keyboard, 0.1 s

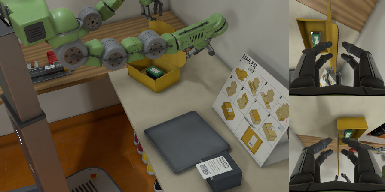R 131 927 1602, -42 76 49, -78 -2 -63, 24, tips 19 -20 147, 18 20 147, -18 20 147, -18 -20 147. L -29 806 1784, 23 96 18, 74 -29 60, 24, tips 19 20 147, 18 -20 146, -18 -19 147, -18 20 146. Base. Camera 1134, -6 59 81, 99 10 0

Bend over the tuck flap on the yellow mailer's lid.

L> d2 f10 w1 thumb 0 -1 0
